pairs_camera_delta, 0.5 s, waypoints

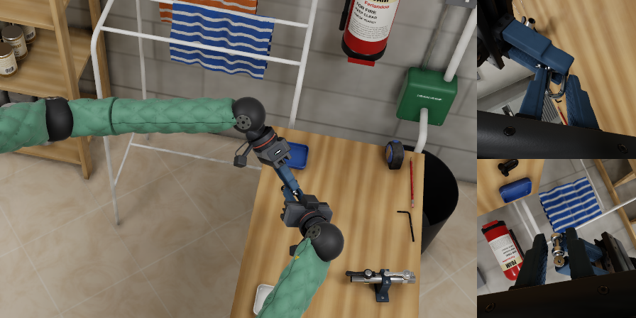R 135 86 1756, -27 -48 84, -94 -6 -34, 22. L 130 62 1752, 52 80 28, -32 -12 94, 23. Camera 1619, 6 -60 -80

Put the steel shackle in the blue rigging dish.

R: position x=+3 y=+6 z=-10 rotation rx=+0.0 ry=+0.1 rz=+0.0 | L: position x=+0 y=+0 z=+0 rotation rx=+0.0 ry=+0.0 rz=-0.1 grip=-23
